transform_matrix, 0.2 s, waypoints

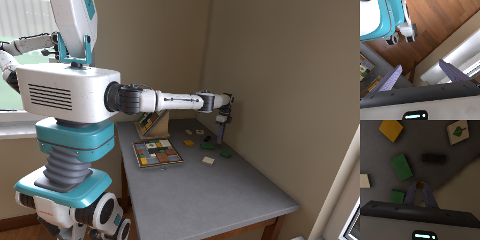R 516 -595 41, 0 -1 -100, 95 -31 1, 23. L 260 239 272, 0 0 -100, 0 100 0, 128. Base. Camera -594 -563 548, 92 19 -35, 23 -97 9
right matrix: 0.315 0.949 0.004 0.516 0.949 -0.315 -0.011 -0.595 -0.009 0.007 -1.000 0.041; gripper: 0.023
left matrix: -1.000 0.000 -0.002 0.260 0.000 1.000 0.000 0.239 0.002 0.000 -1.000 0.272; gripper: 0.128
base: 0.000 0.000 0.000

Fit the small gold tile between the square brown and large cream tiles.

right matrix: 0.378 0.926 0.000 0.498 0.926 -0.378 -0.002 -0.569 -0.002 0.001 -1.000 0.057; gripper: 0.014
left matrix: -1.000 0.000 -0.001 0.260 0.000 1.000 0.000 0.239 0.001 0.000 -1.000 0.272
